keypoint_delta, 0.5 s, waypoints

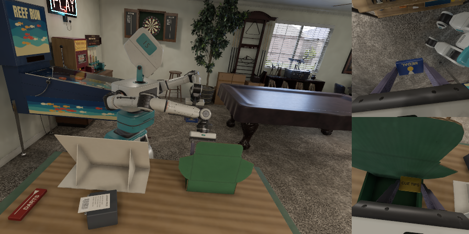R 174 584 808, -2 89 -46, -100 -1 1, 74. L 167 551 1327, 0 96 28, -100 0 0, 89. Base. Camera 1548, 3 38 92, 100 -9 0

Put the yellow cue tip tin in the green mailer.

R512512490492498499511500498 L499499500511501499492501497 B500500500
